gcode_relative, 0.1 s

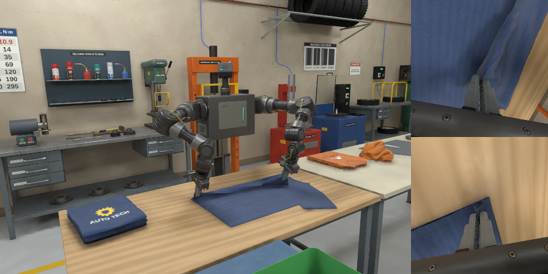R 350 -385 49, -42 0 -91, -91 0 42, 5. L 452 128 66, -43 0 -90, -90 0 43, 4. Base. Camera 1617 -1022 621, -86 47 -19, 49 87 -3

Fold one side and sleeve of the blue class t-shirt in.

T1 G91 G1 X-0.4 Y0.3 Z-1.8 A-0.3 B1.6 C0.0 S6.9
T2 G91 G1 X3.9 Y-0.2 Z-4.7 A0.4 B1.8 C0.0 S6.3
